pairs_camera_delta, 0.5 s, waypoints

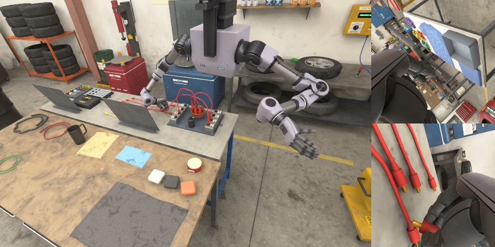R -175 -129 1757, 65 69 33, 29 -62 73, 12, tips 14 32 124, 21 58 126, 5 59 125, -12 42 57, -27 39 52. L 505 78 772, 93 29 -21, 36 -80 48, 96, tips 15 12 123, 26 -105 124, 5 -106 125, -16 -106 122, -40 -102 103. Base. Camera 1019, -8 -79 -61

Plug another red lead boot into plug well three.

R: position x=-35 y=-21 z=-67 rotation rx=-5.5 ry=+14.6 rz=+12.5 grip=-12 thumb thumb_x=+5 thumb_y=+33 thumb_z=-15 index index_x=-1 index_y=-17 index_z=-8 middle middle_x=+0 middle_y=-15 middle_z=-8 ring ring_x=+0 ring_y=+1 ring_z=-1 little little_x=+0 little_y=+0 little_z=-1 | L: position x=+0 y=+0 z=+0 | base forward=+0 left=+0 turn_left=+0.0
